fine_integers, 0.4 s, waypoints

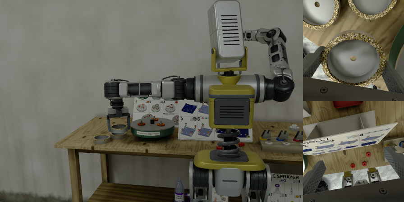R 478 -41 382, 1 0 -100, 0 -100 0, 110. L 277 584 91, 0 0 -100, 42 -91 0, 100. Base. Camera -1278 116 594, 96 17 -21, 17 -99 -3
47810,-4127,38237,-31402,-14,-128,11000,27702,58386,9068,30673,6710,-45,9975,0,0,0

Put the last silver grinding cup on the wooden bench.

47815,-4188,38203,-31403,-8,-115,11000,27508,58705,2229,30346,8098,-52,8964,3,-3,0
